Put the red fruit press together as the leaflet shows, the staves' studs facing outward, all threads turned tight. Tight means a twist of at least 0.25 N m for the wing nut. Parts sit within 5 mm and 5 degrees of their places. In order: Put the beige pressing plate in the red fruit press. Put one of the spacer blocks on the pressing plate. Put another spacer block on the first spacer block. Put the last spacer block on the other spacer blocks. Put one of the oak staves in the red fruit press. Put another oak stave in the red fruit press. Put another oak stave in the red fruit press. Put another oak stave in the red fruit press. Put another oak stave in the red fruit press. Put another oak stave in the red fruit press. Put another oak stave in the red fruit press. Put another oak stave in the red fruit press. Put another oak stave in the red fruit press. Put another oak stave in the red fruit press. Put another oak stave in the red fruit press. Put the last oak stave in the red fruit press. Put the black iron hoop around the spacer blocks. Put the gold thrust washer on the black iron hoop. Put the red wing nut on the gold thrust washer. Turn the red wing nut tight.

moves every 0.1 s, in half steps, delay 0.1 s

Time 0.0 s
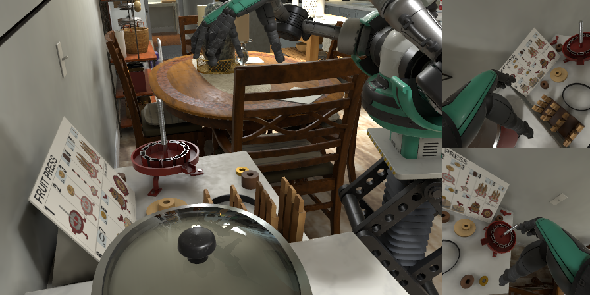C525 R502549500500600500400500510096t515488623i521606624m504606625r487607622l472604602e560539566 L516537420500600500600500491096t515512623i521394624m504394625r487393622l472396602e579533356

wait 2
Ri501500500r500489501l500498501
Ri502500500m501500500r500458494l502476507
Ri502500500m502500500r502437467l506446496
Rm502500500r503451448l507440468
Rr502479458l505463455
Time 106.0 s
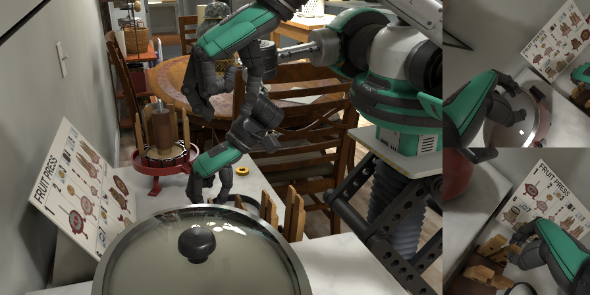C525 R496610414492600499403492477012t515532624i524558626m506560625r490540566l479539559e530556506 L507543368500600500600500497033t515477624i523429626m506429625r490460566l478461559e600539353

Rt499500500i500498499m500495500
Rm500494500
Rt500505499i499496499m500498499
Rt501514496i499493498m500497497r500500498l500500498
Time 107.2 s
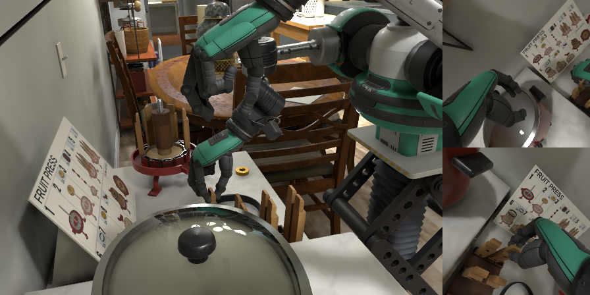C525 R497601415492600498403492478004t515535625i525553626m506555625r490540560l479540554e529552507 L507543368500600500600500497033t515478624i523429626m506429625r490460566l478461559e600539353

R481432574499524498500e489470548
R469456602501534497500r500501498l500501499e489478564
R461474620501540497500
R460484626501542497500
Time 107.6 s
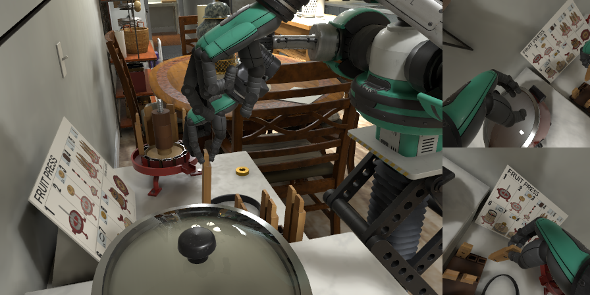C525 R493586429492600499400492494004t515535625i525553626m506555625r490541558l479540552e527544517 L507543368500600500600500497033t515478624i523429626m506429625r490460566l478461559e600540353

R461490627502544496500r499501499l500501499
R459492628502544496500e502496575
R459496628501544497500e506496573
R458496629501544497500e509500571
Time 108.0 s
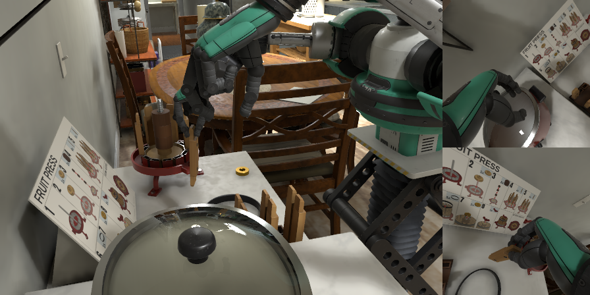C525 R484583456494600501403494525004t515535625i525553626m506555625r490542556l478541551e527544533 L507543368500600500600500497033t515478624i523429626m506429625r490460566l478461559e600539353

R458496629501544497500e513504569
R458498629501544497500e515500561
R459498624501542497500
R464500609499538498500
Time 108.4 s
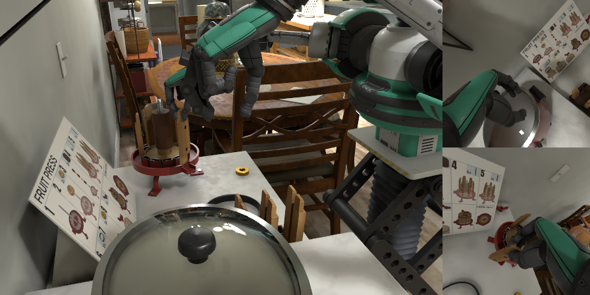C525 R475583484497600502416496555004t515535625i525553626m506555625r490542556l478542551e529544548 L507543368500600500600500497033t515478624i523429626m506429625r490460566l478461559e600540353

R473506588499530498500
R483506554502518499500
R493506523502508499500
R499504505t504522492i496488495r500501500
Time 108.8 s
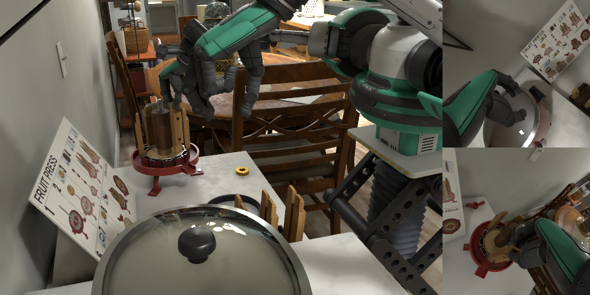C525 R469583502498600502430498572004t515535625i525553626m506555625r490542556l478542551e532545556 L507543368500600500600500497033t515478624i523429626m506429625r490460566l478461559e600539353

hold
R502500499501500502500
hold
hold
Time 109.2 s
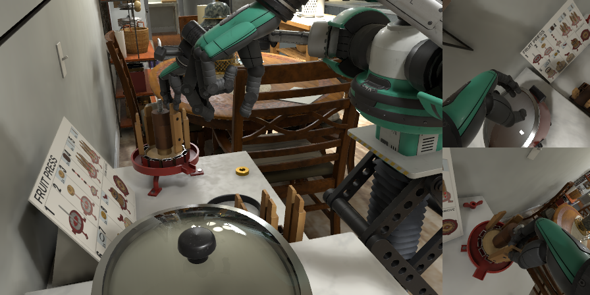C525 R469584503498600502431497573004t515535625i524553626m506555625r490543556l478542551e532546556 L507543368500600500600500497033t515478624i523429626m506429625r490460566l478461559e600539353

R498504501500502500500
R497510499500506500500
R497514499
R500516500
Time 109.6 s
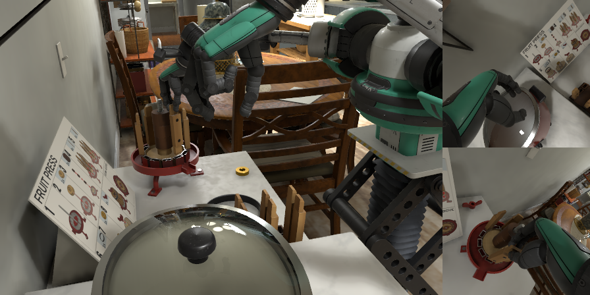C525 R469585503498600502433497574004t515535625i524553626m506555625r490543556l478542551e532546556 L507543368500600500600500497033t515478624i523429626m506429625r490460566l478461559e600539353

R501522502
R500526504497500499500t505522492i497487495m500492497
R499532505496500498500e502508508
R497536506496500498500e502508508
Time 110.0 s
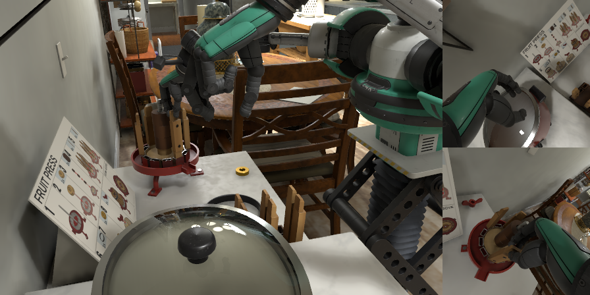C525 R468590503498600502433498574005t515535625i524553626m506555625r490543556l478542551e532548556 L507543368500600500600500497033t515478624i523429626m506429625r490460566l478461559e600539353

R498524504
hold
hold
hold
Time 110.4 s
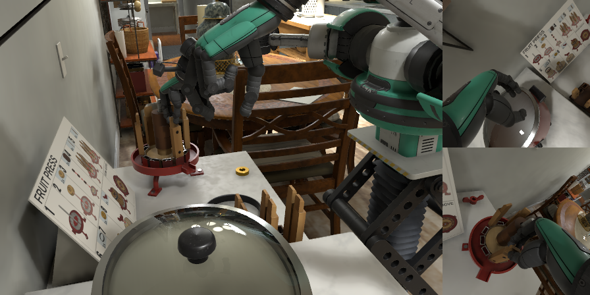C525 R468594504499600500433500574004t516534625i525553626m506554625r490543556l478542551e532549557 L507543368500600500600500497033t515477624i523429626m506429625r490460566l478461559e600540353

Rt503517494i496490495m499495497
Rt501506498i499497498m500498499
R500502500t500499500i500501500m500501500
R500496500t500499500i501501500m500501500
R500480500t500499500i500502500m500502500
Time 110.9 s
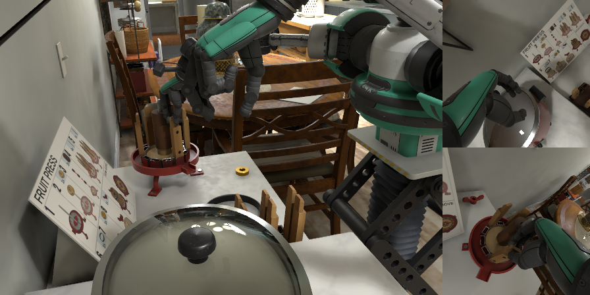C525 R468594504499600500433500574007t515533625i525554626m506555625r490543556l478542551e532549557 L507543368500600500600500497033t515477624i523429626m506429625r490460566l478461559e600540353

R500462500500498500500t500498500i500502500m500502500
R504454495500492500500t500495500i500507500m500506500r500499501l500499501
R509454488499482498500t500493500i499511500m500510500r500500503
R519466473501462497500t500496500m500508500r500498506l501498505
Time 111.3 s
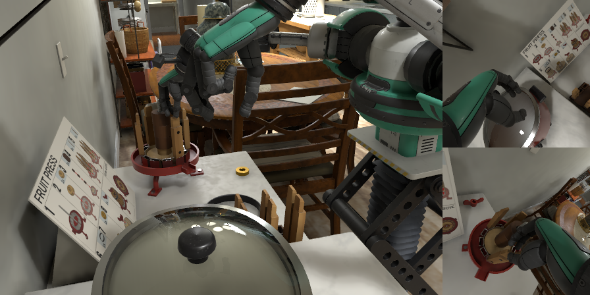C525 R468588504500600500431500573013t515530625i525558626m506559625r490543556l478541551e532547557 L507543368500600500600500497033t515478624i523429626m506429625r490460566l478461559e600540353

R528478460503442498500t500499499i499505500r500499503l501499504
R531490454503434498500t500501499i499501500r500497504l501498504e513494527
R533498453503432498500r500498503l501499503e513496527
R534504452503430498500r500499503e512498521
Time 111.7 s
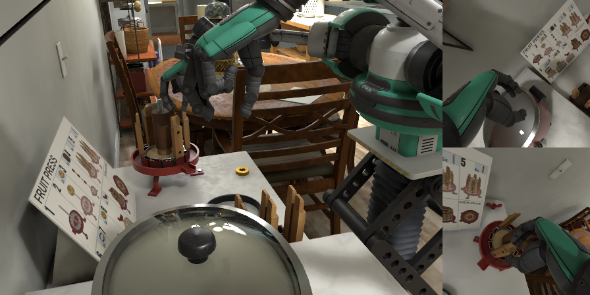C525 R473583496501600502409500542025t515527624i524567626m506566625r490541562l479539556e534545561 L507543368500600500600500497033t515477624i523429626m506429625r490460566l478461559e600540353

R534506452503430498500r500500502
R534504452502430499500l500500501
R534512452503430498500r500501501
R532508451503430501500r500501501
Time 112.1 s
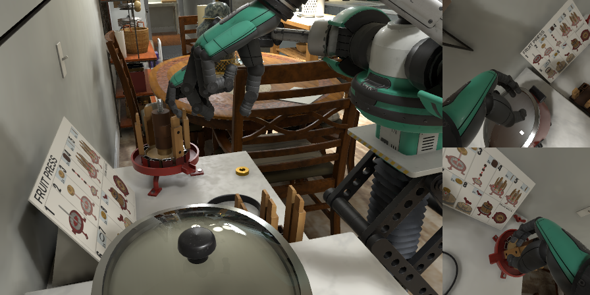C525 R481584486500600506400500491024t515527624i524566626m506566625r490539565l479538558e536546565 L507543368500600500600500497033t515478624i523429626m506429625r490460566l478461559e600539353

R533508453503430501500l500501501
R535510454503430501500e502502503
R534510452503430501500
R534510452501430502500
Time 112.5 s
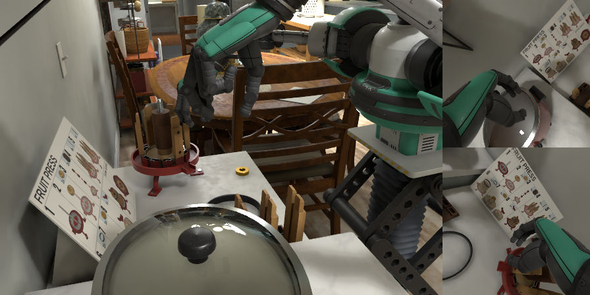C525 R488586476495600508418501442024t515527624i524566626m506566625r490540566l479539559e537547566 L507543368500600500600500497033t515477624i523429626m506429625r490460566l478461559e600539353

R534508452501430502500
R534510455501430502500
R534510455501432502500
R534510452499432503500
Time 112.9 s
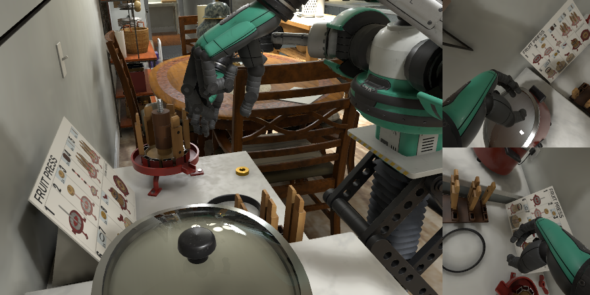C525 R496588464489599506464502407024t515527624i524566626m506566625r490540566l479539560e535550562 L507543368500600500600500497033t515477624i523429626m506429625r490460566l478461559e600539353

R533512453500430504500e483512468
R534512455500430504500e482512462
R534510455499430503500e482518453
R534508455498430504500e482516450
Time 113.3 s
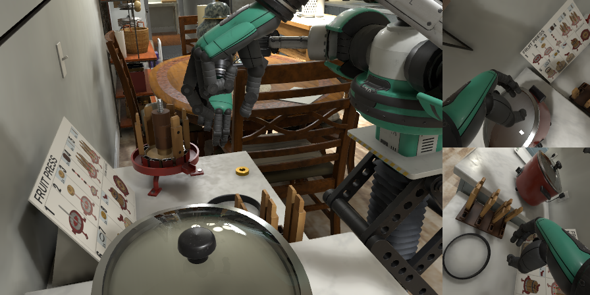C525 R502590455485599501508502400024t515527624i524566626m506566625r490540566l479539560e532553557 L507543368500600500600500497033t515478624i523429626m506429625r490460566l478461559e600540353

R532510456498430504500
R532514456498430504500
R531510454498430504500
R532512456498430504500
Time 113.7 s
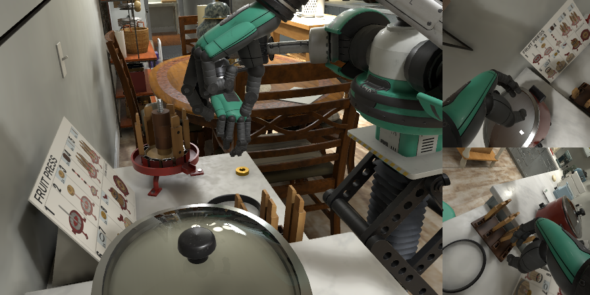C525 R509593445484598491557502418024t515527624i524566626m506566625r490540566l479539560e528557544 L507543368500600500600500497033t515477624i523429626m506429625r490460566l478461559e600540353

R531510454496430505500
R531512454495430503500e497502416
R531512454497430502500
R531512454497432502500
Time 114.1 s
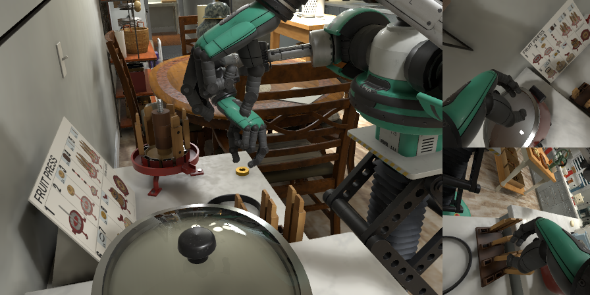C525 R516595435489598481591502458024t515527624i524566626m506566625r490540566l479539560e527559527 L507543368500600500600500497033t515478624i523429626m506429625r490460566l478461559e600540353

R531512454496432500500
R527512459496436500500
R524510465497446502500e522480422
R516510476497466502500e515476454
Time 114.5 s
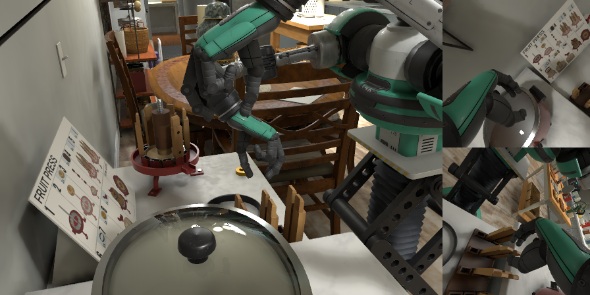C525 R523598425500597475600502507024t515527624i524566626m506566625r490540566l479539560e530559506 L507543368500600500600500497033t515478624i523429626m506429625r490460566l478461559e600540353

R507508491498484501500e507486480
R500506500
R500502500
hold
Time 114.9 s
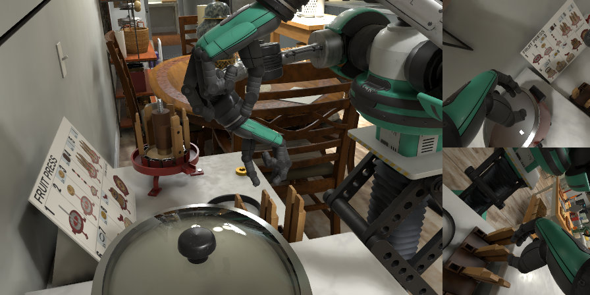C525 R525600422504597474597502523024t515527624i524566626m506566625r490540566l479539560e532556500 L507543368500600500600500497033t515477624i523429626m506429625r490460566l478461559e600540353

hold
R503512501e498498501
R504526502e498494508
R501534502498500501500
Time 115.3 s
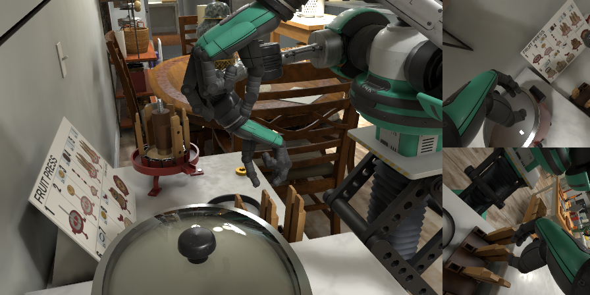C525 R526601421504597474597502523024t515527624i524566626m506566625r490540566l479539560e532556500 L507543368500600500600500497033t515478624i523429626m506429625r490460566l478461559e600540353

R498536501
R498530501
R498524501t500502500i500497500m500497500
R500512500t500504500i500494500m500495500
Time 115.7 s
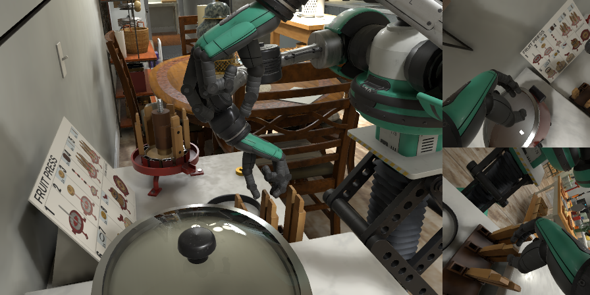C525 R526608422503596473597503523024t515527624i524566626m506566625r490540566l479539560e532557500 L507543368500600500600500497033t515477624i523429626m506429625r490460566l478461559e600540353

Rm500495500
Rt500503501i500494500m500495500
Rt500503501i500494500m500495500
Rt500504500i500494500m500495500
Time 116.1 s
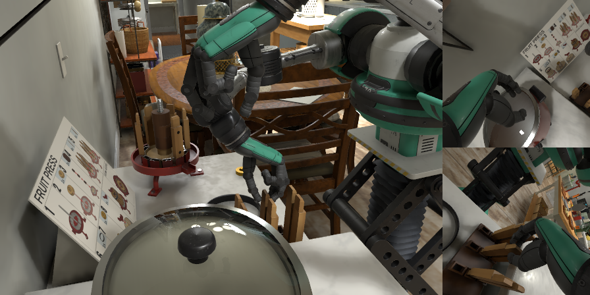C525 R526610422503596474597503523015t515531624i524560626m506561625r490540566l479539560e532558500 L507543368500600500600500497033t515478624i523429626m506429625r490460566l478461559e600540353

Rt500506500i500494500m500495500
Rm500495500
Rt500503499m500499499
Rt501511496i498494497m500496497r500500499l500500499
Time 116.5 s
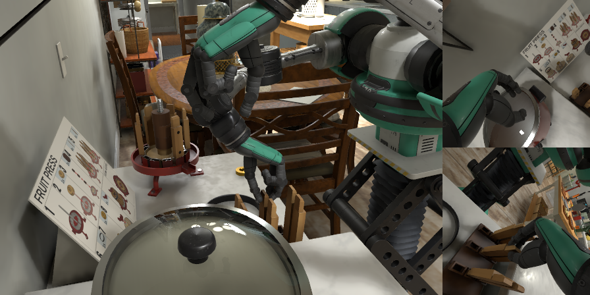C525 R526610422503596473597503523007t515533626i524555627m506556626r490540566l479539560e532558500 L507543368500600500600500497033t515478624i523429626m506429625r490460566l478461559e600540353

Rt502518493i498491496m499493496r500500497l500500497
Rt502522491i497490495m499491495l501500497
R500496500t502521492r500500497
R503480501i497489496m500491496r500500497l501501498
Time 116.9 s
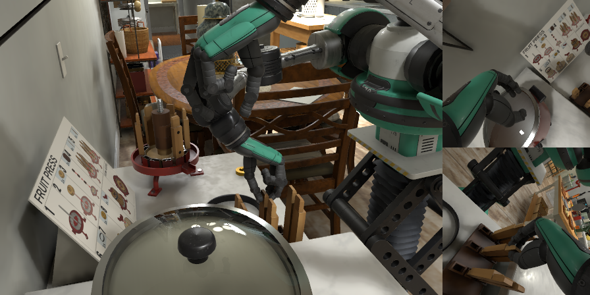C525 R525610422503596474597503523005t515535624i524554626m506555625r490540563l479539557e532558500 L507543368500600500600500497033t515477624i523429626m506429625r490460566l478461559e600540353

R504460502l500500498
R500434504r500500497l500500498e495466508
R498416508500504500500i498488495l500500498e494450513
R485418525502518499500r500501497l500501498e487456538
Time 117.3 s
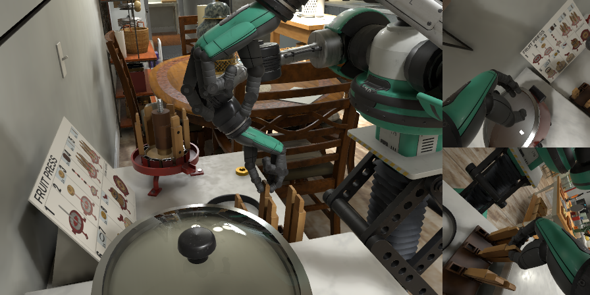C525 R526602422503596473597503523005t515535624i523554626m507555625r490540560l479540555e531554501 L507543368500600500600500497033t515478624i523429626m506429625r490460566l478461559e600540353

R466430545502534499500e480470565
R443452568499550498500e476484598
R429466584499560498500m498490495r500501498l500501498e481490613
R421478591501566497500e491496614
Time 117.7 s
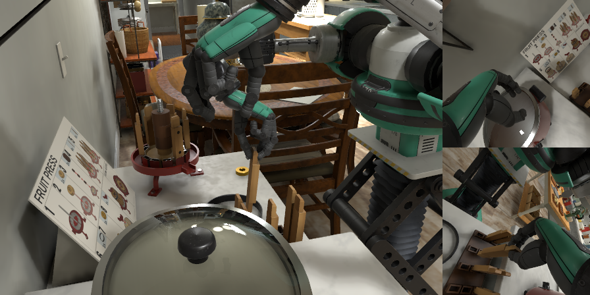C525 R519587431497596474600503500004t515535624i524554626m507555625r490541558l479541553e528547515 L507543367500600500600500497033t515478624i523429626m506429625r490460566l478461559e600540353

R422484588501568497500e501496613
R422490588499568498500r499502499e508496604
R421490586499568498500e516498598
R420488584499568498500e520494586
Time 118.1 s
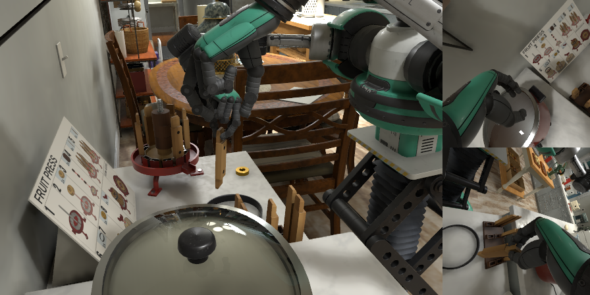C525 R501584450486597478587501451004t515535624i524554626m506555625r490542556l478541551e527546539 L507544368500600500600500497033t515478624i523429626m506429625r490460566l478461559e600540353

R421496586499566498500e525498578
R418494585497566499500e523496567
R420498584497568499500e524494560
R420502584500568500500
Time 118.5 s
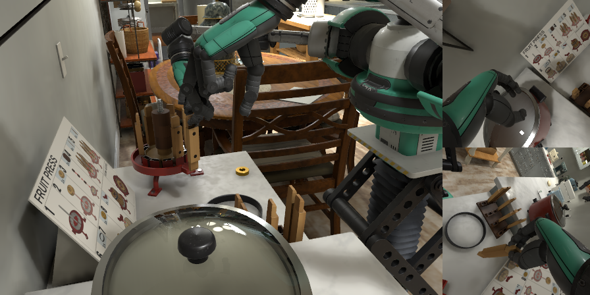C525 R483581469478597485553499415004t515535624i524554626m506555625r490543556l478541551e532545556 L507543368500600500600500497033t515477624i523429626m506429625r490460566l478461559e600539353

R416494582500568500500
R419500583500568500500
R421502579498564501500
R435504566499554503500e513488518
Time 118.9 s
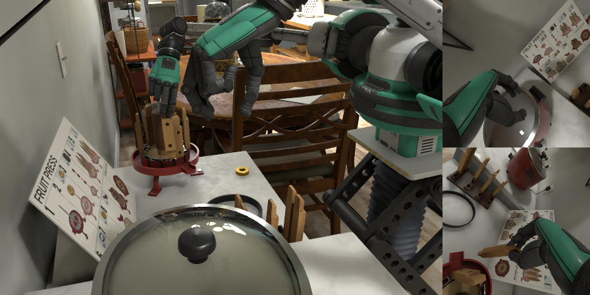C525 R465582487475597497504498400004t515535624i524554626m506555625r490543556l478541551e536545565 L507543368500600500600500497033t515478624i523429626m506429625r490460566l478461559e600540353

R449506551501542502500
R471506529501524502500
R488512512501510502500
R497506502
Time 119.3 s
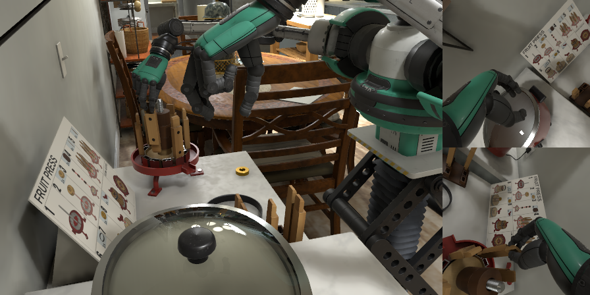C525 R454583499475597504473497404004t515535624i524554626m506555625r490543556l478541551e538543567 L507543368500600500600500497033t515478624i523429626m506429625r490460566l478461559e600539353

hold
hold
R499508494500508500500t504521492
R496516489498514501500
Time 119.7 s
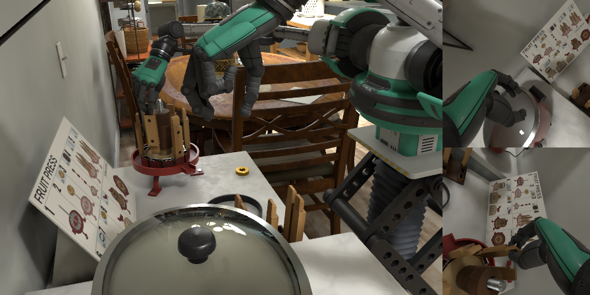C525 R453584499474597505472497404004t515535624i524554626m506555625r490543556l478541551e538544568 L507543368500600500600500497033t515478624i523429626m506429625r490460566l478461559e600539353

R497520490498510501500
R500520496
R503522501499500503500
R504524507498500504500
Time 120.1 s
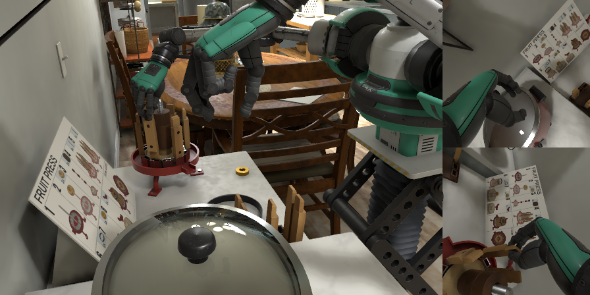C525 R452588498475597506465497406004t515535624i524554626m506555625r490543556l478541551e538545567 L507543368500600500600500497033t515477624i523429626m506429625r490460566l478461559e600539353

R505532509495500503500
R505536509494500501500
R503524505494500501500
R501508502
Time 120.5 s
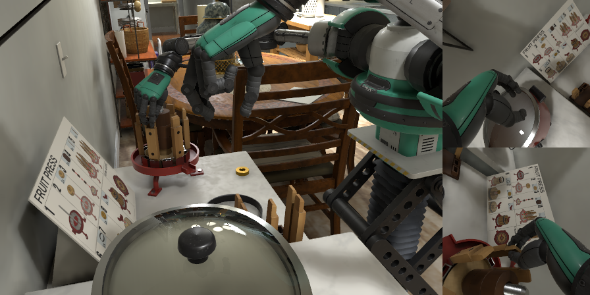C525 R453595499473596503465493406004t515535624i524554626m506555625r490543556l478541551e539548570 L507543368500600500600500497033t515477624i523429626m506429625r490460566l478461559e600539353

hold
R500504500502500499500
hold
hold
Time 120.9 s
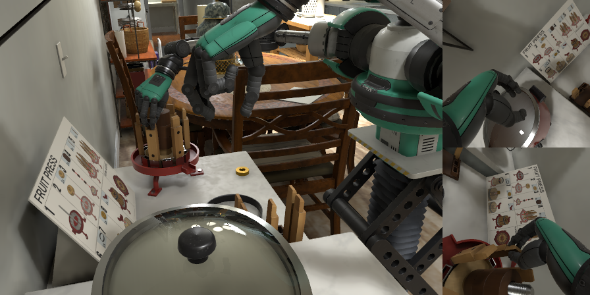C525 R453595499472596502465492407004t515535624i524554626m506555625r490543556l478541551e540549571 L507543368500600500600500497033t515478624i523429626m506429625r490460566l478461559e600539353

Rt503516495i497491497m500493497
R501502502t501505499i499497499m500497499
Rt500499500i500501500m500501500
R498498501t500499500
R498482501t500499500i500502500m500502500
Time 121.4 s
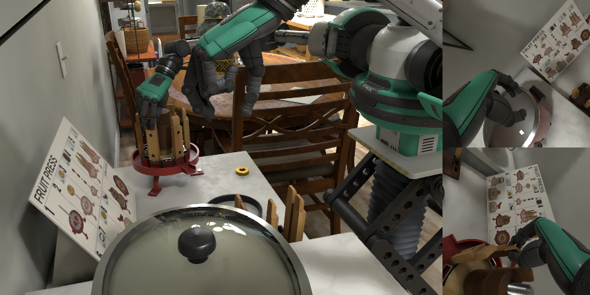C525 R453595499472596502465492406007t515534625i524555626m506556626r490543556l478541551e540548571 L507543368500600500600500497033t515478624i523429626m506429625r490460566l478461559e600539353

R502462499t500498500i500502500m500502500
R508450493500496500500t500495500i500507500m500506500r500499501l500499501
R519452484499488498500t500493500i500510500m500508500r500499502e498482497
R541464467500470496500t500496500m500507500r500498506l501498505e496484493
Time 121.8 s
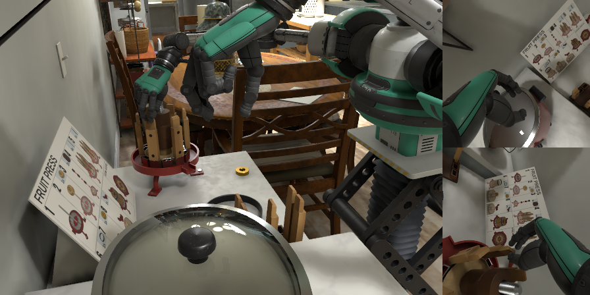C525 R454588498472596501468492406016t515529625i524560626m506561625r490543556l478541551e540546571 L507543368500600500600500497033t515478624i523429626m506429625r490460566l478461559e600540353

R562480447501454495500r500499504l501499504
R578494431503442494500r500499506
R589508422504434491500t500501500r500499505l500500502
R594512419504432491500r500499503
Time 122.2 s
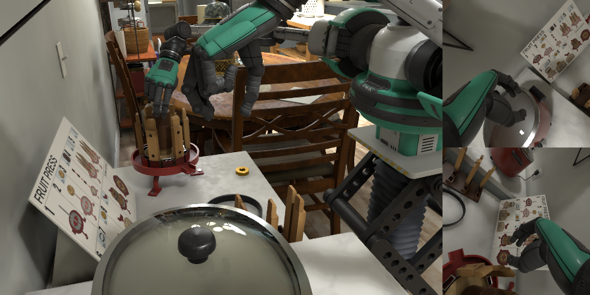C525 R466584488476597495496494400025t515526625i524566626m506566625r490541562l478540555e538545568 L507543368500600500600500497033t515478624i523429626m506429625r490460566l478461559e600539353

R594514419504432491500r500500502l500500502e471506450
R594516419507432491500e470504441
R593516418507432491500r500500501l501500502e467506429
R593516418508432493500e470506420
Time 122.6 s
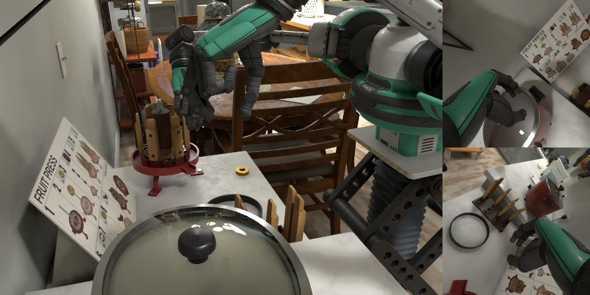C525 R489587469487599489550497414024t515527625i524566626m506566625r490541566l478539558e531547555 L507543368500600500600500497033t515478624i523429626m506429625r490460566l478461559e600540353

R593520418509432495500e473506411
R593518418509432495500l500500501e478504399
R593518418510432497500e485504391
R594520419509434499500e491504387
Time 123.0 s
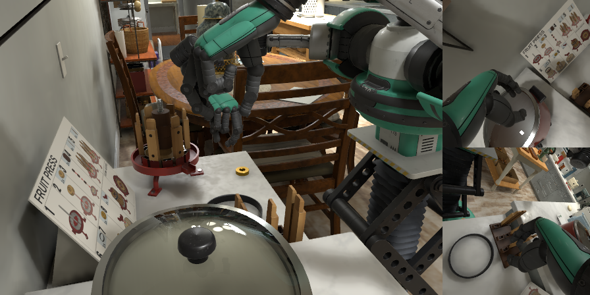C525 R507591453495599491583499444024t515527625i524566626m506566625r490540566l479539559e527548540 L507543368500600500600500497033t515478624i523429626m506429625r490460566l478461559e600539353

R594520419509434499500e502504381
R593520418508434502500e514502378
R591520421508436502500e527502375
R575518435506448503500e530502394
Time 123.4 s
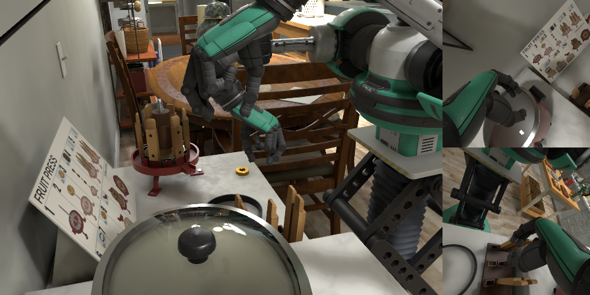C525 R527595436498600496600501491024t515527625i524566626m506566625r490540566l478539560e528549514 L507543368500600500600500497033t515478624i523429626m506429625r490460566l478461559e600540353

R557514450504460502500e531502422
R533512474501476502500
R515510489501490502500
hold
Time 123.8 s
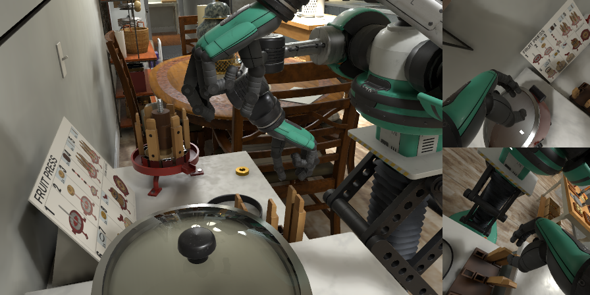C525 R540599425498600499597503522024t515527625i524566626m506566625r490540566l478539560e534549496 L507543367500600500600500497033t515478624i523429626m506429625r490460566l478461559e600539353

R500502500
hold
hold
R503512501
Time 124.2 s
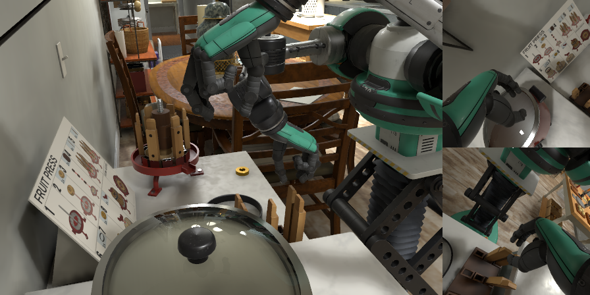C525 R540600424497600500597503523024t515527625i524566626m506566625r490540566l478539560e534550495 L507543368500600500600500497033t515477624i523429626m506429625r490460566l478461559e600540353

R503526501499500498500
R501534502
R498534501
R498530501
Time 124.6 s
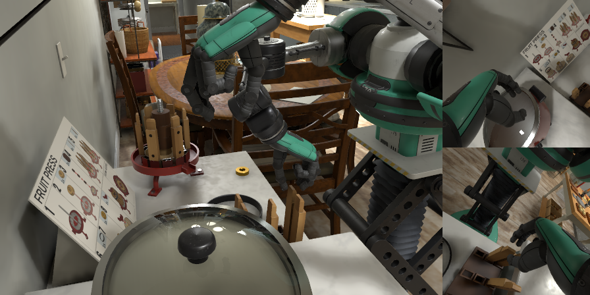C525 R541606425498600499597502523024t515527625i524566626m506566625r490540566l478539560e534552496 L507543368500600500600500497033t515478624i523429626m506429625r490460566l478461559e600540353

R500524500t500504500i500495500m500497500
Rt500506500i500493500m500495500
R500504500t500506500i499492500m500495500
Rt500506500i499492500m500495500
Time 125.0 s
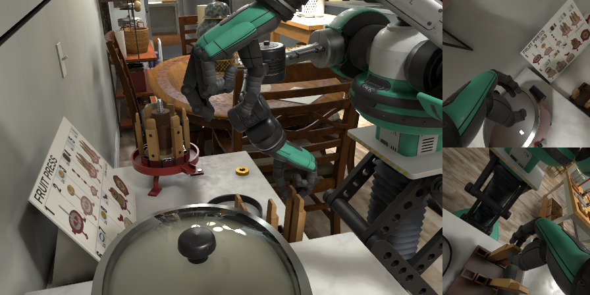C525 R540610424498600499597502523015t515532625i524561626m506563626r490540566l478539560e534555495 L507543368500600500600500497033t515478624i523429626m506429625r490460566l478461559e600540353

Rt500505500i500492499m500495500
Rt500506500m500495500
Rt500501500i500498499m500494500
Rt500501499m500497500
